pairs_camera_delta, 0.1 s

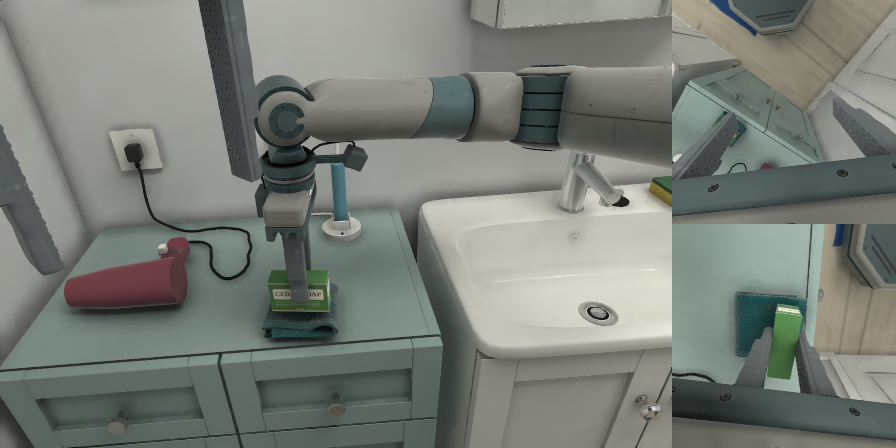R -50 89 666, 5 85 52, -8 52 -85, 30. L -113 -16 289, 6 86 51, -67 42 -62, 128. Camera 500, -6 -86 -51

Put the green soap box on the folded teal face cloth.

R: position x=+1 y=+3 z=+2 rotation rx=+0.2 ry=-0.5 rz=-0.6 grip=-1 | L: position x=+0 y=+0 z=+0 rotation rx=+0.1 ry=+0.0 rz=+0.0
